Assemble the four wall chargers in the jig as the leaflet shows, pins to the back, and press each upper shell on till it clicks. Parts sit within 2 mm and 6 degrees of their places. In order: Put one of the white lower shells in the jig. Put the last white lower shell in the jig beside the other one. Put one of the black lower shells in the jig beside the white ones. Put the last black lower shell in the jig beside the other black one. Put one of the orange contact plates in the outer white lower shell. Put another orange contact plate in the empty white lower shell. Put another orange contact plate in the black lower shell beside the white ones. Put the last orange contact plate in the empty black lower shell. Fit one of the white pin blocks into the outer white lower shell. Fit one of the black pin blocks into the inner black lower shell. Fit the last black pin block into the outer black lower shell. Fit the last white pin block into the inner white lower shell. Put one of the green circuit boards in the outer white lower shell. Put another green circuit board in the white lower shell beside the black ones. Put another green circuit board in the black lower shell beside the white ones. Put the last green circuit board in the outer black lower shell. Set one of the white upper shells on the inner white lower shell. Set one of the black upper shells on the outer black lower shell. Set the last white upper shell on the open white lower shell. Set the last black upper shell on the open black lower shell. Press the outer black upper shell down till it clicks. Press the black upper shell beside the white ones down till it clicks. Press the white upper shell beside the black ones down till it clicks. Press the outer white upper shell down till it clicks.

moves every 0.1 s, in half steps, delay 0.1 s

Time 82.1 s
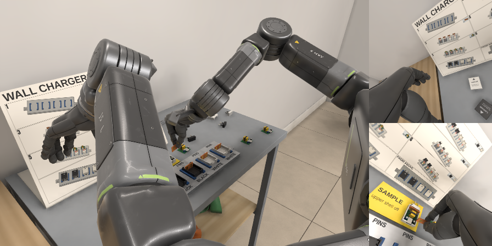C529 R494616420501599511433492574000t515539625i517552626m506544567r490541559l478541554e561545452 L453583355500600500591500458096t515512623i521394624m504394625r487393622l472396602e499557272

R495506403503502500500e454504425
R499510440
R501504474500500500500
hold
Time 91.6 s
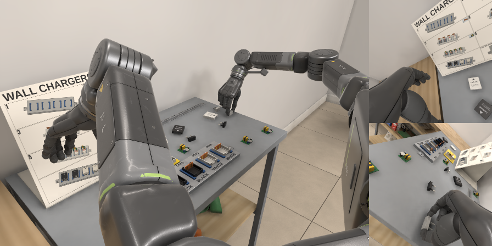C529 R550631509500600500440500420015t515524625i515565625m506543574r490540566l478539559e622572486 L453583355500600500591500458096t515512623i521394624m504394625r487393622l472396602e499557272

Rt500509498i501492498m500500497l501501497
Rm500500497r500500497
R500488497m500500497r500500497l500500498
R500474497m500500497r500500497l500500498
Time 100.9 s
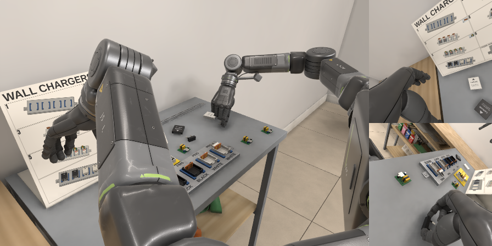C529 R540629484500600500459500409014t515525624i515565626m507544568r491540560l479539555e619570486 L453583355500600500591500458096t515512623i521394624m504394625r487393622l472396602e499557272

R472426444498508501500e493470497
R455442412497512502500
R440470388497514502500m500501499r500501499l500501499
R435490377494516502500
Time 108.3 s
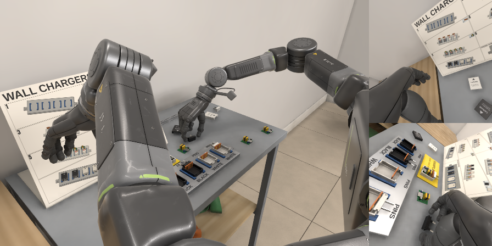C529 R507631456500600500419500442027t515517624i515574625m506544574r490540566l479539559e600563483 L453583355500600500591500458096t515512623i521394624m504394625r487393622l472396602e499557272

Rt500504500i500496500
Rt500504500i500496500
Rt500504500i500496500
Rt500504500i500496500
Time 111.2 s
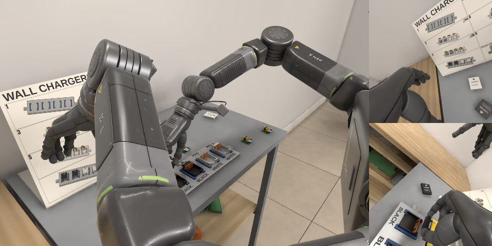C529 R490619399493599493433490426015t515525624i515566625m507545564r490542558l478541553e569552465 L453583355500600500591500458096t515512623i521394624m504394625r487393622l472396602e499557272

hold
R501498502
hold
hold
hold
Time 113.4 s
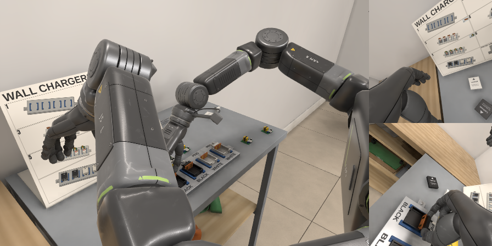C529 R490625399502600499432501427015t515525624i515566625m507545564r490542558l478541553e565553461 L453583355500600500591500458096t515512623i521394624m504394625r487393622l472396602e498557272

Rt500503499i500497499
R503500500t500501500i500500501
Rt500499500i500501500
Rt500498500i500501500
Rt500498500i500502499
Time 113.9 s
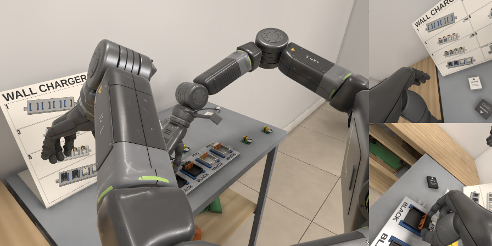C529 R489626399501600499432501427016t515524624i515567626m507545564r490542558l478541553e565553461 L453583355500600500591500458096t515512623i521394624m504394625r487393622l472396602e499557272

R503494500t500497500i500503500
R503480500t500492500i500510500m500499504r500500502l500500502e504488499
R506466508t500488500i500514500m500499507r500500504e508484501
R519458541501498502500m500499507r500499503l500499505e533484526
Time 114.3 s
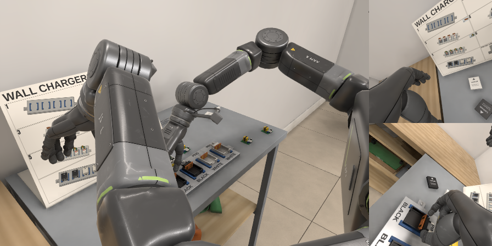C529 R489624399501600499432500427025t515518624i515574625m507544566r490542559l478541553e565551461 L453583355500600500591500458096t515512623i521394624m504394625r487393622l472396602e499557272

R534460579502498503500i500506500m500500506r500500502e558496547
R548474613503498505500r500500502l501499504e581510565
R554488628505496507500r500500502e593520569
R557496636506496505500r500500502e597526564
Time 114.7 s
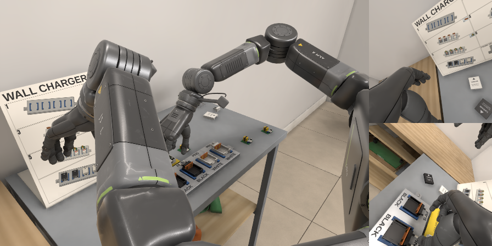C529 R495618411499600501433500426037t515511624i515583625m507544573r490541562l478539558e575550468 L453583355500600500591500458096t515512623i521394624m504394625r487393622l472396602e499557272

R557498632506496505500r500500502l500500501e594526553
R558498633507496507500r500500502e594528546
R557498632507496507500e590528537
R557498632507496507500r500499501e587530529
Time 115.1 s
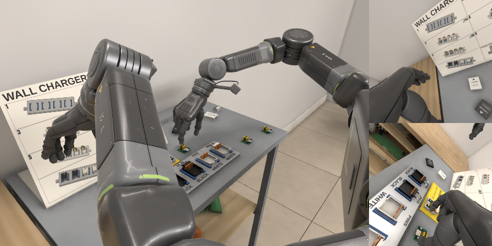C529 R506617441494600505435500424038t515510624i515583625m507544574r490541565l479539560e599557481 L453583355500600501591500458096t515512623i521394624m504394625r487393622l472396602e499557272

R555500630507496507500r500499501e579530522
R556498634509496509500m500500501e573528517
R557498632509494509500e564524511
R558498633509494509500e559522507
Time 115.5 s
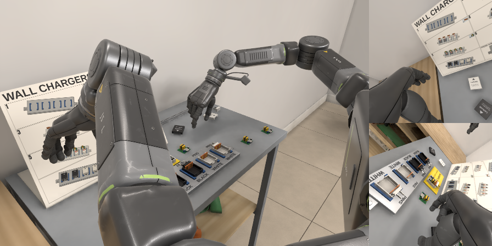C529 R516618464489599509437500422038t515510624i515583625m507544574r490540566l479539560e610561484 L453583355500600500591500458096t515512623i521394624m504394625r487393622l472396602e499557272

R557498632506496508500e547520504
R555498630506496508500e534518503
R555498633507496507500e524512500
R555502630506496505500
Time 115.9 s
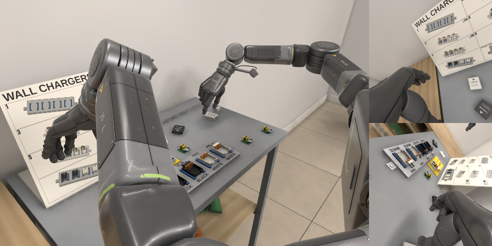C529 R526617490482598513439499421038t515510624i515583625m507544574r490540566l479539560e621565485 L453583355500600500591500458096t515512623i521394624m504394625r487393622l472396602e499557272

R552504625506498505500
R543518599
R530526567504498502500
R513520532
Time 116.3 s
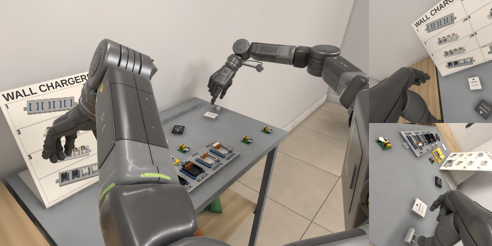C529 R537620516478596515441499419038t515510624i515583625m507544574r490540566l479539560e620569486 L453583355500600500591500458096t515512623i521394624m504394625r487393622l472396602e499557272

R505506511
hold
hold
hold
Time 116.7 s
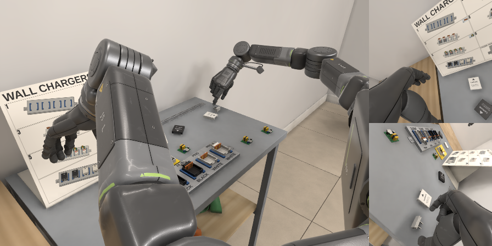C529 R538622519478596516442500419038t515510624i515583625m507544574r490540566l479539560e620570486 L453583355500600500591500458096t515512623i521394624m504394625r487393622l472396602e499557272

hold
hold
R499496496
hold
hold
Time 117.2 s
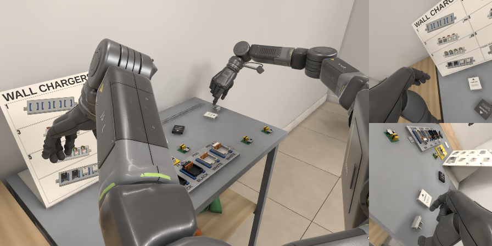C529 R538622519478596516442500419038t515510624i515583625m507544574r490540566l479539560e620570486 L453583355500600500591500458096t515512623i521394624m504394625r487393622l472396602e499557272

hold
R502520496t500503500i500497500
R502542496500498500500t500505500i500495500
R503546498t500505500i500495500
R502532499t500504500i500495500
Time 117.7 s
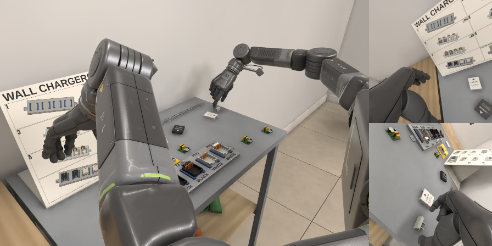C529 R538626518478596516442500419034t515513624i515580625m507544574r490540566l479539560e620571486 L453583355500600500591500458096t515512623i521394624m504394625r487393622l472396602e499557272

R500514497t500504500i500495500
Ri500495500
Rt500504500i500495500
Rt500504500i500495500
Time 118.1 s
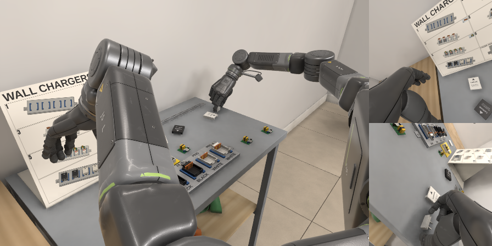C529 R538631518478596516442500418026t515517624i515574625m507544574r490540566l479539560e619573486 L453583355500600500591500458096t515512623i521394624m504394625r487393622l472396602e499557272

Rt500504500i500495500
R502498499t500504500i500495500
Rt500504500i500495500
Rt500504500i500495500
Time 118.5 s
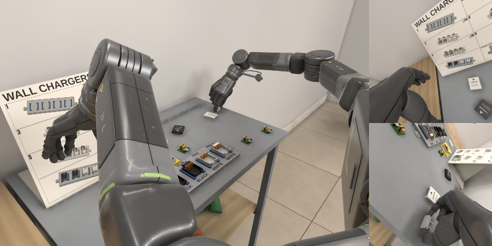C529 R538631518478596516442500418019t515522624i515568625m507544574r490540566l479539560e619573486 L453583355500600500591500458096t515512623i521394624m504394625r487393622l472396602e499557272

Rt500504500i500495500
Rt500502500i500497499
Rt501506499i501493498m500500497r500500498l500500498
Rr500500497l501500497
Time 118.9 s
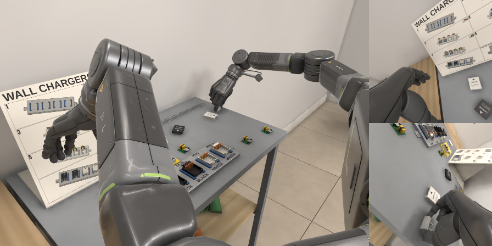C529 R538631518478596516442500418015t515524625i515565625m507544574r490540565l478539559e619573486 L453583355500600500591500458096t515512623i521394624m504394625r487393622l472396602e499557272

Rt500509498i501492498m500500497
Rm500500497r500500497l501501497
R500492497m500500497r500500497e497490500
R500480497m500500497l500500498
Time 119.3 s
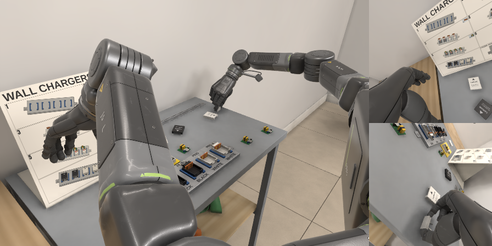C529 R538631518478596516442500418015t515524624i515564625m507544570r490540562l479540556e619573486 L453583355500600500591500458096t515512623i521394624m504394625r487393622l472396602e499557272

R499460491m500500497r500500497l500500498
R494434470
R488422442498502501500t501507499m500500497r500501498l500501498
R477438406497504502500
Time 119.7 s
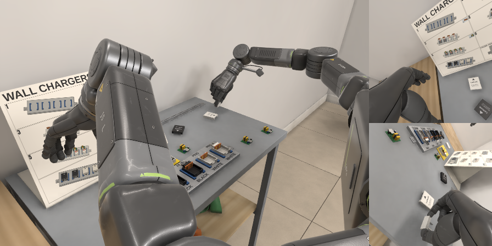C529 R536621514478596516442500419015t515524624i515564625m507544566r490540559l479540553e622569486 L453583355500600500591500458096t515512623i521394624m504394625r487393622l472396602e499557272

R472466378497506502500
R467488359497506502500t501508498r499501499e529492499
R467494359496506505500
R468498361495504503500
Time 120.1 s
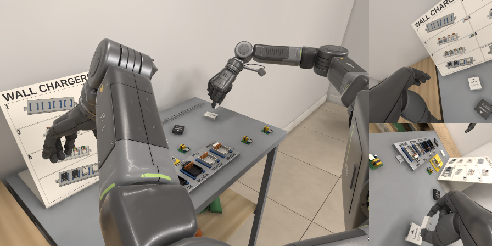C529 R530616489477596515439497421015t515524624i515564625m507544565r490541558l479541552e629567485 L453583355500600500591500458096t515512623i521394624m504394625r487393622l472396602e499557272

R468498361495504503500
R465498361495506503500e480488502
R465498361495506503500e470480502
R468498361495506503500e456476500
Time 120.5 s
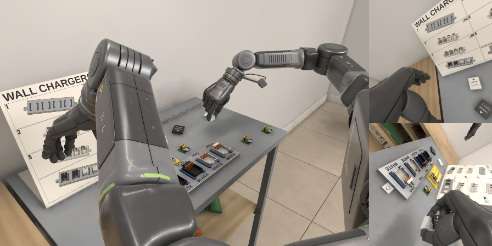C529 R524617465475596513436494423015t515524624i515564625m507544565r490542558l478541552e627566485 L453583355500600500591500458096t515512623i521394624m504394625r487393622l472396602e499557272

R468498358495506503500e442472497
R469498363496506505500e431464493
R470500372496504505500e422458487
R475506393
